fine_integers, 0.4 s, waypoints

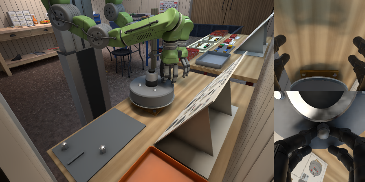R 540 32 122, 0 0 -100, -71 71 0, 13, tips 18 -8 145, 18 21 147, -18 23 146, -18 -22 146. L 491 221 76, -2 -17 -99, 100 -4 -1, 110, tips 19 63 147, 18 -63 146, -18 -63 147, -18 62 147. Base. Camera 828 -533 450, -55 65 -53, 78 63 -5
53959,3174,12216,12018,-28987,-26,1274,1849,-752,14466,1842,2123,14654,-1842,2279,14646,-1842,-2235,14645,49075,22102,7616,21821,20957,-1922,10982,1852,6314,14680,1842,-6268,14647,-1842,-6259,14701,-1842,6249,14712,0,0,0

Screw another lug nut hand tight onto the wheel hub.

53806,3349,12319,12002,-28983,-40,0,1847,2062,12611,1842,-262,13711,-1842,2290,14640,-1842,-2247,14640,49037,22110,7633,21816,20954,-1936,11009,1852,6310,14684,1842,-6298,14642,-1842,-6294,14694,-1842,6207,14702,13,17,5
